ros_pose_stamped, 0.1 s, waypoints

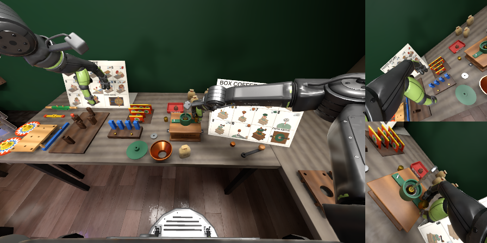R 551 -72 113, 0 -2 -100, 95 31 -1, 25, tips 15 26 124, 24 67 125, 6 67 125, -9 40 62, -21 39 57. L 458 288 323, 0 0 -100, -100 2 0, 75, tips 15 -2 125, 24 -92 125, 7 -92 126, -10 -40 66, -21 -39 60. Base. Head 0 47. Camera 103 1 559, 69 0 -73, 0 -100 0
right_pose: {position: {x: 0.5508, y: -0.0724, z: 0.1131}, orientation: {x: 0.586, y: 0.811, z: -0.008, w: 0.004}}
right_gripper: {position: 0.0254}
right_thumb: {thumb_x: 0.0147, thumb_y: 0.0262, thumb_z: 0.1243}
right_index: {index_x: 0.0236, index_y: 0.0665, index_z: 0.1250}
right_middle: {middle_x: 0.0059, middle_y: 0.0666, middle_z: 0.1252}
right_ring: {ring_x: -0.0094, ring_y: 0.0397, ring_z: 0.0625}
right_little: {little_x: -0.0214, little_y: 0.0394, little_z: 0.0566}
left_pose: {position: {x: 0.4581, y: 0.2881, z: 0.3232}, orientation: {x: -0.701, y: 0.713, z: 0.000, w: 0.001}}
left_gripper: {position: 0.0749}
left_thumb: {thumb_x: 0.0153, thumb_y: -0.0017, thumb_z: 0.1248}
left_index: {index_x: 0.0236, index_y: -0.0916, index_z: 0.1253}
left_middle: {middle_x: 0.0068, middle_y: -0.0916, middle_z: 0.1257}
left_ring: {ring_x: -0.0099, ring_y: -0.0401, ring_z: 0.0659}
left_little: {little_x: -0.0215, little_y: -0.0387, little_z: 0.0596}
base: {forward: 0.0000, left: 0.0000, turn_left: 0.000}
head: {pan: 0.004, tilt: 0.813}

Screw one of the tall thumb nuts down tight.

right_pose: {position: {x: 0.5510, y: -0.0726, z: 0.1139}, orientation: {x: 0.452, y: 0.892, z: -0.004, w: 0.002}}
right_gripper: {position: 0.0170}
right_thumb: {thumb_x: 0.0147, thumb_y: 0.0309, thumb_z: 0.1243}
right_index: {index_x: 0.0236, index_y: 0.0627, index_z: 0.1250}
right_middle: {middle_x: 0.0066, middle_y: 0.0621, middle_z: 0.1251}
right_ring: {ring_x: -0.0095, ring_y: 0.0398, ring_z: 0.0661}
right_little: {little_x: -0.0213, little_y: 0.0388, little_z: 0.0595}
left_pose: {position: {x: 0.4581, y: 0.2885, z: 0.3230}, orientation: {x: -0.701, y: 0.713, z: 0.000, w: 0.001}}
left_gripper: {position: 0.0751}
left_thumb: {thumb_x: 0.0154, thumb_y: -0.0018, thumb_z: 0.1248}
left_middle: {middle_x: 0.0069, middle_y: -0.0922, middle_z: 0.1258}
left_ring: {ring_x: -0.0099, ring_y: -0.0401, ring_z: 0.0654}
left_little: {little_x: -0.0212, little_y: -0.0387, little_z: 0.0597}
base: {forward: 0.0003, left: 0.0001, turn_left: 0.000}
head: {pan: -0.002, tilt: 0.811}
